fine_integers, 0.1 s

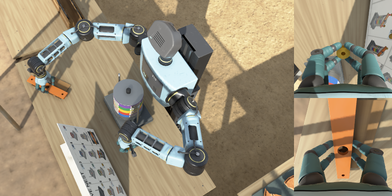R 598 -333 32, 0 0 -100, -82 -58 0, 41, tips 19 -28 131, 19 28 131, -19 28 131, -19 -28 131. L 365 222 121, 0 0 -100, 99 -11 0, 5, tips 19 11 129, 19 -11 129, -19 -10 129, -19 12 130. Base. Camera 574 594 1458, -28 -37 -88, -87 48 8
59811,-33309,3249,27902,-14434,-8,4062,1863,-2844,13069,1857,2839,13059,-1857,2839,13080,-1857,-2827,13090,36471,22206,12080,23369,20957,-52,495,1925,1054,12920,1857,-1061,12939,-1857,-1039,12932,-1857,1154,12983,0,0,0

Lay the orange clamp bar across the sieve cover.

59828,-33323,3219,27898,-14438,-8,2260,1863,-144,12069,1857,-1061,11259,-1857,-1061,11280,-1857,1073,11290,36487,22207,12099,23371,20958,-57,0,1849,93,12506,2157,739,12039,-1557,461,12232,-1557,-646,12083,-24,9,1
